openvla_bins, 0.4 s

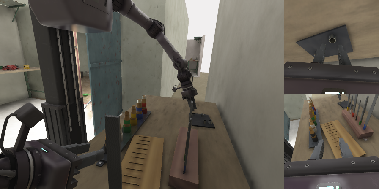R -117 131 323, 46 14 88, 86 16 -48, 38. L 318 85 875, 28 96 1, 65 -20 74, 31. Base. Camera 379, 2 -96 -28

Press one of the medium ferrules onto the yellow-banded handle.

128 128 128 128 128 128 87 128 131 129 128 127 128 71 128 128 128
